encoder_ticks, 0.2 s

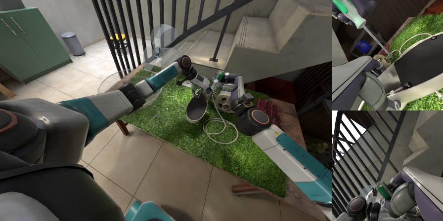R joints 59 31 -66 103 -37 -21 163, 629 85 274, 24 97 -8, 94 -21 27, 8, tips 15 34 121, 21 59 122, 4 54 120, -13 56 119, -27 56 107. L joints 62 24 -33 61 81 -72 -75, 697 130 94, 20 -15 -97, -13 97 -18, 70, tips 15 -7 122, 21 -96 121, 4 -89 123, -13 -87 119, -28 -88 105. Torso joints 185. Camera 175 42 544, 53 35 -77, 55 -84 0
2720,2402,1299,3224,1623,1805,3903,8,15,34,121,21,59,122,4,54,120,-13,56,119,-27,56,107,2754,2322,1673,2743,2972,1232,1193,70,15,-7,122,21,-96,121,4,-89,123,-13,-87,119,-28,-88,105,185

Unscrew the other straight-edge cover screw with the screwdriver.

2670,2353,1306,3266,1583,1600,3867,0,16,62,107,21,47,118,5,47,117,-12,53,118,-27,56,108,2753,2322,1674,2742,2973,1233,1191,56,15,-21,121,21,-91,122,4,-81,123,-12,-85,119,-28,-88,105,185
